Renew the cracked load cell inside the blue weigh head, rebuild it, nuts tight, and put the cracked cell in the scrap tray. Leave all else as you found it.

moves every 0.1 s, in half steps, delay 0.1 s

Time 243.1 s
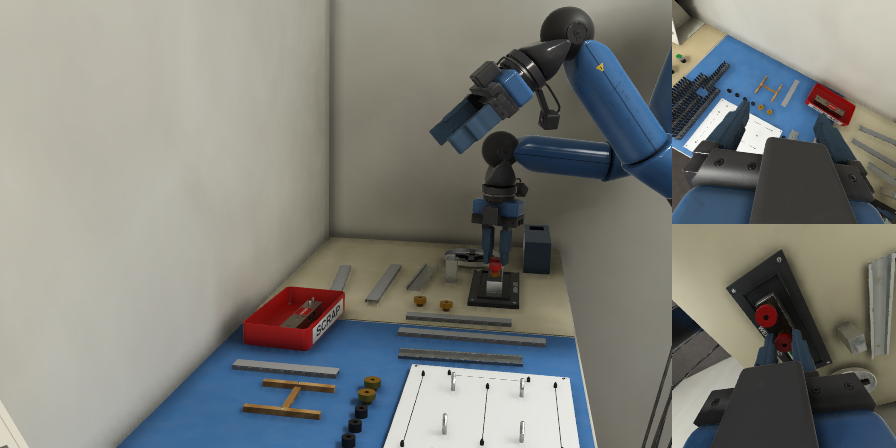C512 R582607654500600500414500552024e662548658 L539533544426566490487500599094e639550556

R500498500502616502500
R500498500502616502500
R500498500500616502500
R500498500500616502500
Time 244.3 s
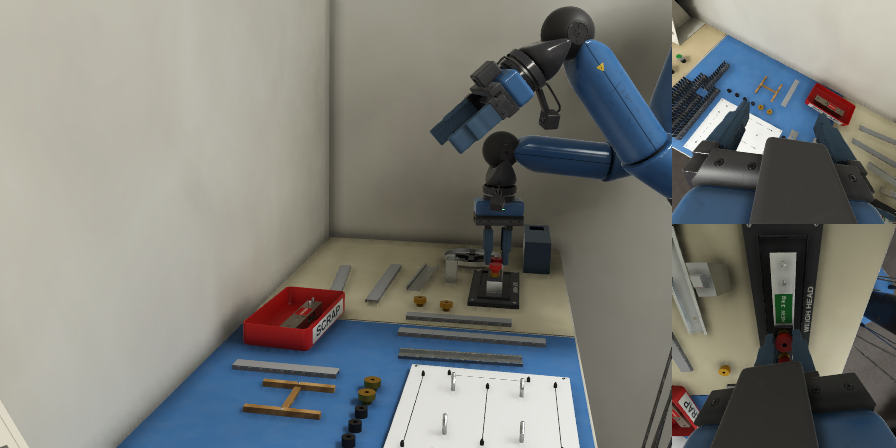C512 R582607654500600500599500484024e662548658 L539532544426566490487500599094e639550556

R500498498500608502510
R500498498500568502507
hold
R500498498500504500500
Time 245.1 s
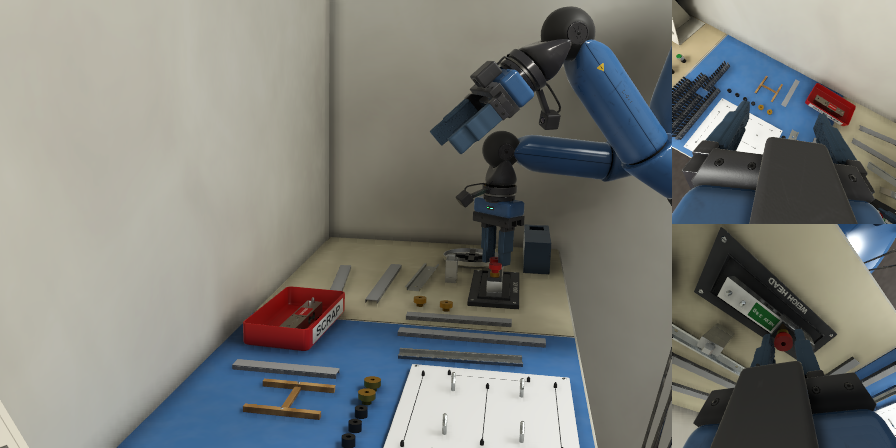C512 R582607653500600500562500421031e662548658 L539533543426566490487500599094e639550556

R500500502500408500500
R500498500500390500500
R502498498502386500500
R500500500502384500500
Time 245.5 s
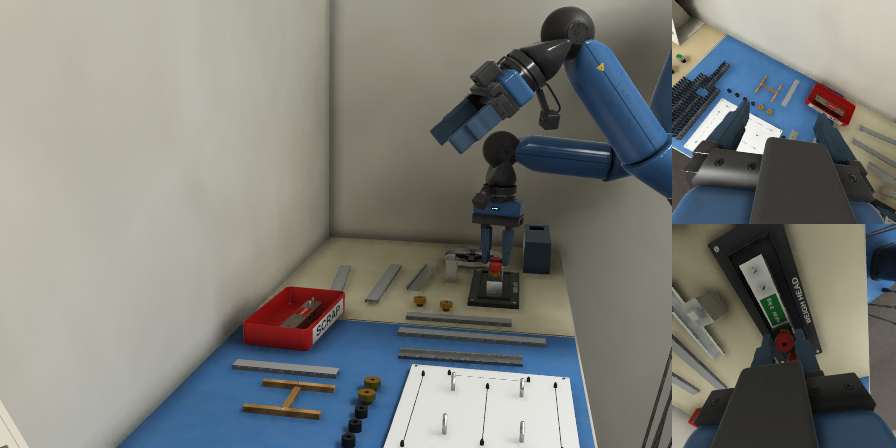C512 R582607654500600500595500468031e662548658 L539533544426566490487500599094e639550556

R500500500500384498500
R500500500500386498500
R500500500500386500500
R500500500500386500500
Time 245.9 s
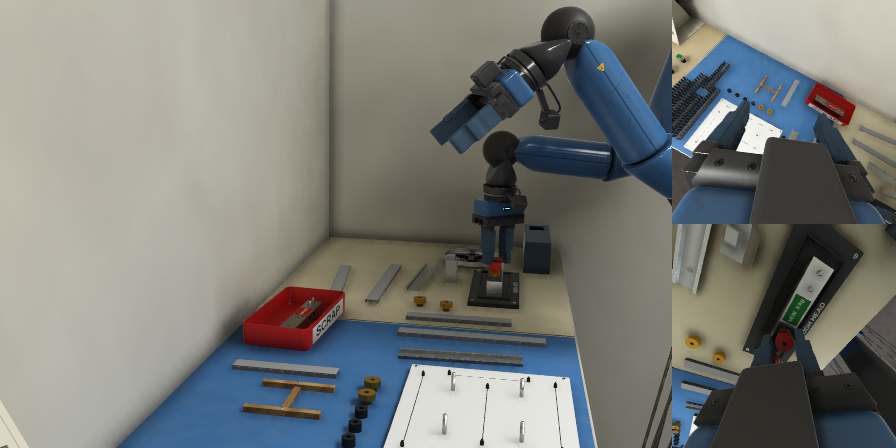C512 R582607653500600501585500552031e662548658 L539533543426566490487500599094e639550556

R502498500500386500500
R502498500500384500500
R500500500500384498500
R500500500502386498500
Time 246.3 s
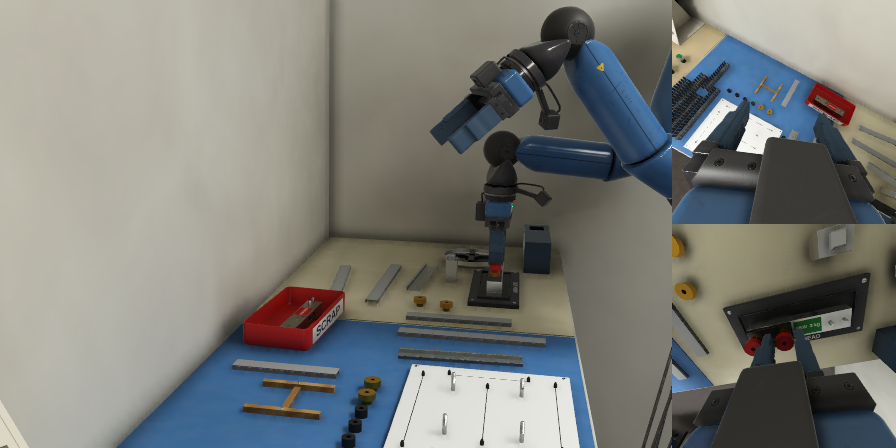C512 R583607654499600500515500599031e663548658 L539533544426566490487500599094e639550556

R500500500502386500500
R500500500500384500500
R500500500500384500500
R500498500500384500500
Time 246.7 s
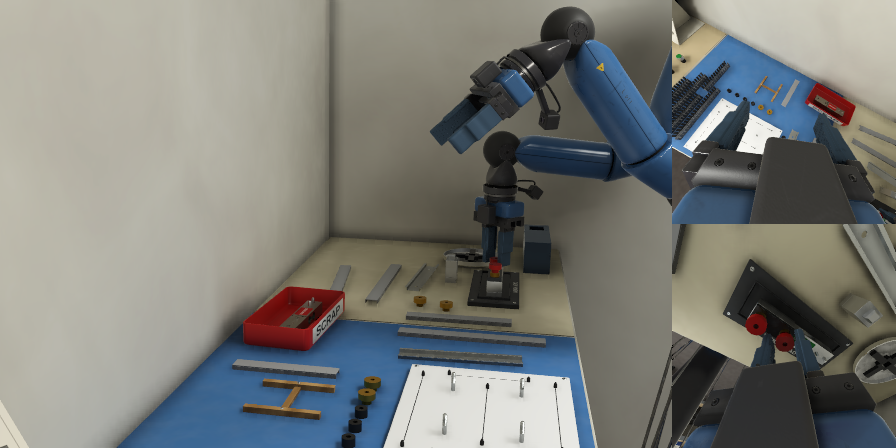C512 R582607654500600501434499575031e663548658 L539533544426566490487500599094e639550556

R500498500500386498500
R500500500500386498500
R500500500500384500500
R500500500500384500500
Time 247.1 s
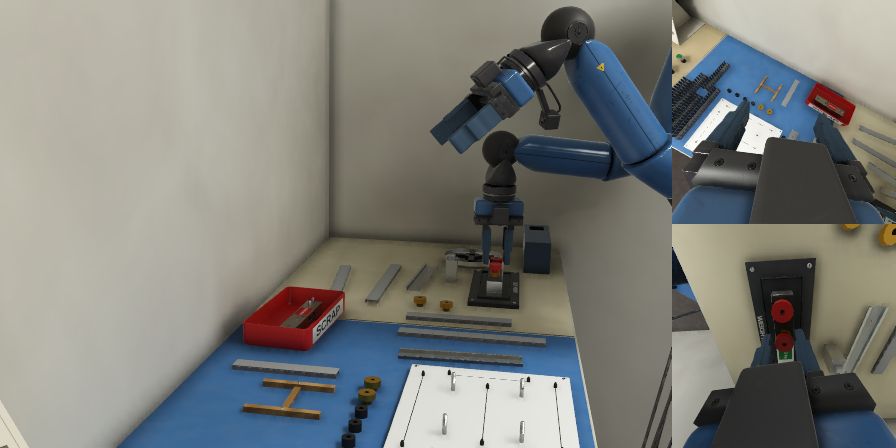C512 R582607654500600500400500498031e662548658 L539533544426566490487500599094e639550556

R502500500500384500500
R502500500500386500500
R500498500500394500469
R500498500500434500500
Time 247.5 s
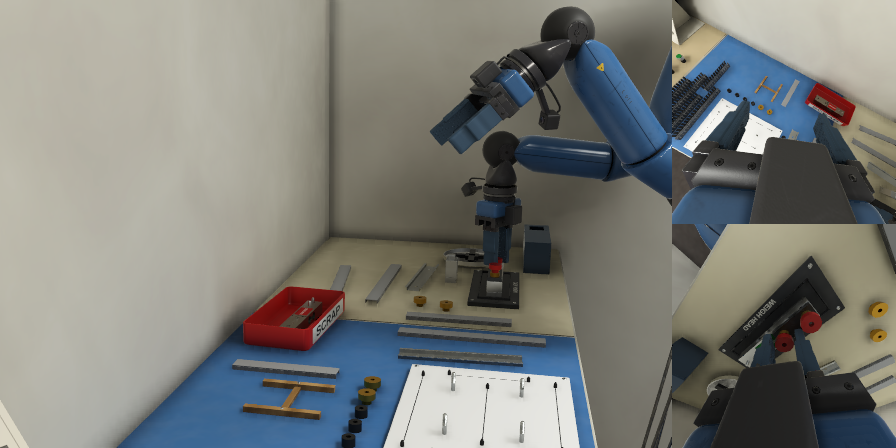C512 R582607654500600500430500429031e662548658 L539533544426566490487500599094e639550556

R500500500500476500500
hold
hold
hold
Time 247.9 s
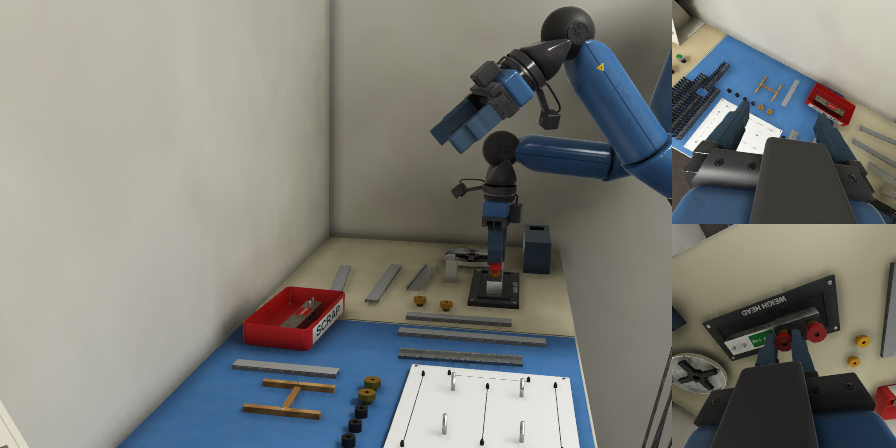C512 R582607654500600500463500407023e662548658 L539533544425566490487500599094e639550556

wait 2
R500500500500546500500
R500500500500590502500
R500500500500606502500
R500500500500608500500
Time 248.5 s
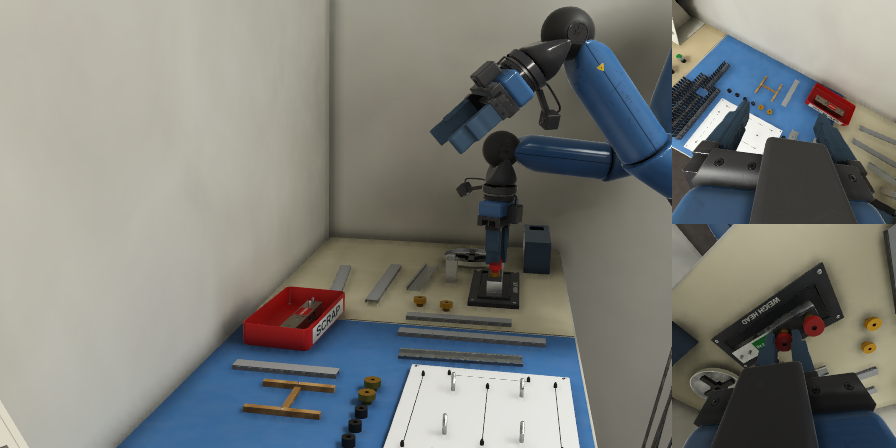C512 R582607654500600500435500424023e662548658 L539533544426566490487500599094e639550556

R500500500500608502500
R500500500500606502500
R500500500500606502500
R500500500500608502500
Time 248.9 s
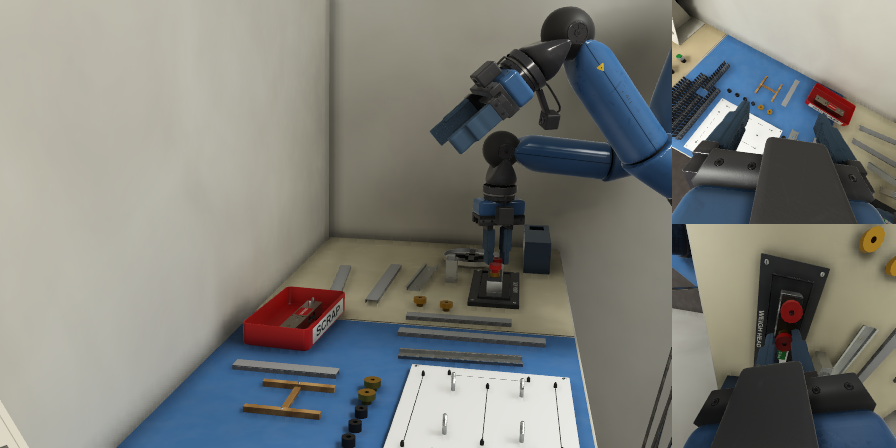C512 R582607654500600500400500495023e662548658 L539533543426566490487500599094e639550556

R500500500500608502500
R500500500500608502500
R500500500500606502500
R500500500500606502500
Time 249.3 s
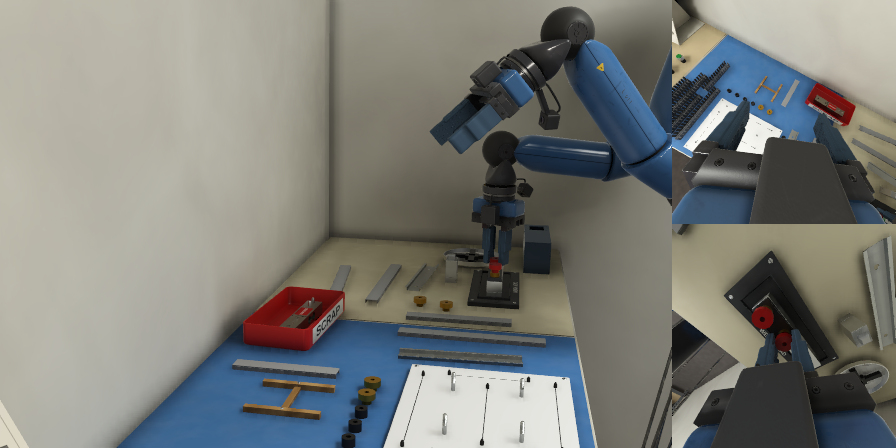C512 R582607654500600500428500569023e662548658 L539533544426566490487500599094e639550556

R502500500500608500500
R502500500500608500500
R502500500500608500500
R502500500500608502500
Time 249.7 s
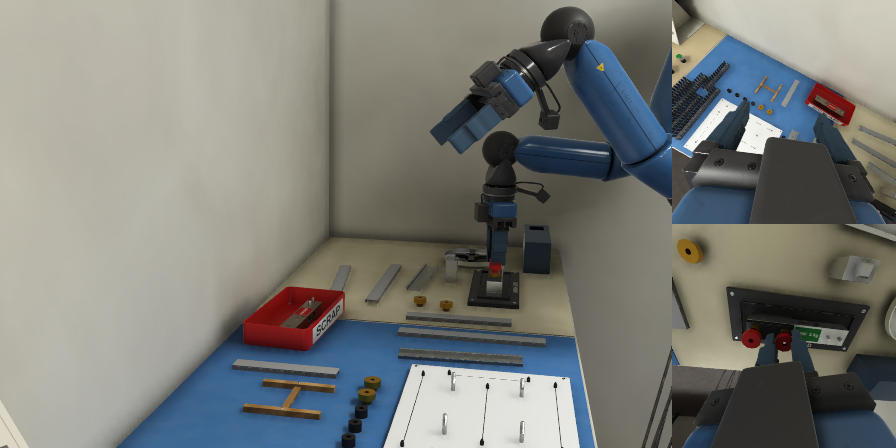C512 R582607654500600500501500600023e662548658 L539533544426566490487500599094e639550556

R502500500500608502500
R502500500500608500500
R502500500500606500500
R502500498500606500500
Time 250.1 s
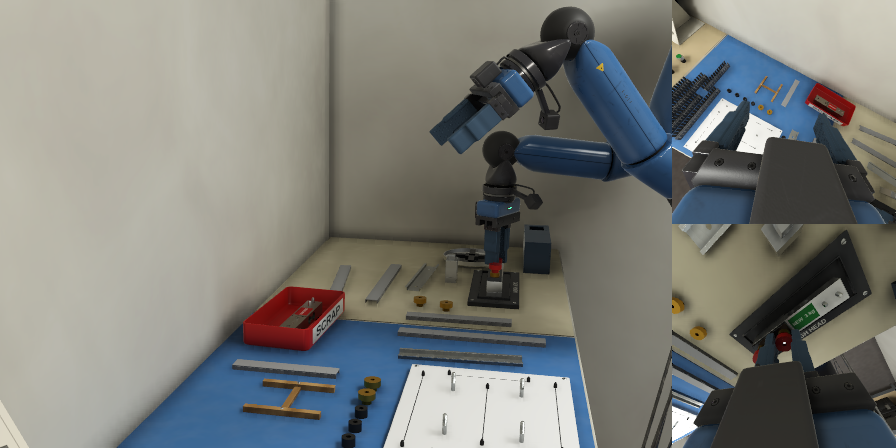C512 R582607654500600500573500568023e662548658 L539533543426566490487500599094e639550556

R502500498500608502500
R502500498500610502500
R502498498500610500500
R500498500500610500500
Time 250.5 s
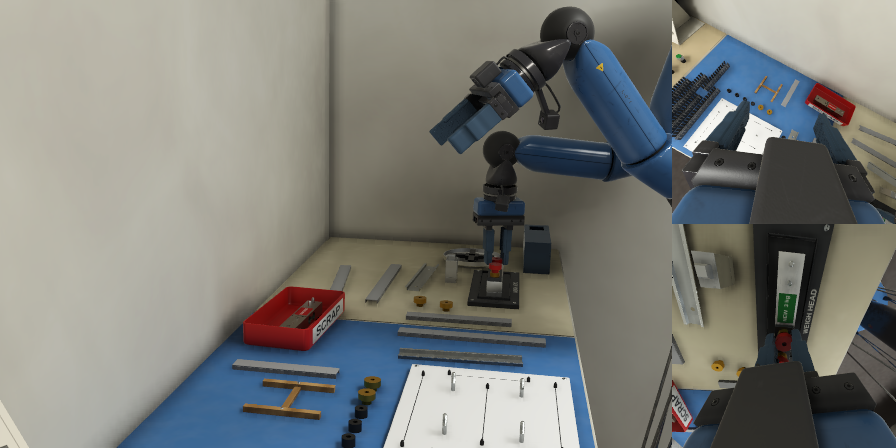C512 R582607654500600501600500505023e663548658 L539533544426566490487500599094e639550556

R500498500500612500500
R502498500500606502500
R502500500500568502500
R502500500500526500500
